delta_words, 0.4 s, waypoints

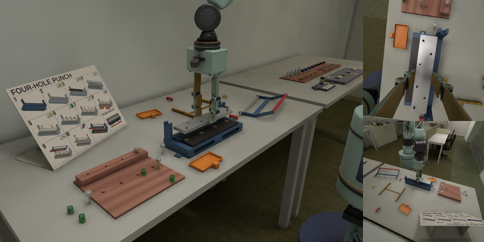R 86 388 987, 0 100 0, -72 0 70, 55. Base. Camera 486, 0 39 92, 100 0 0

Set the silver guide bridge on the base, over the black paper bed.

R down 9 tipaway 0 close 8 B500500500
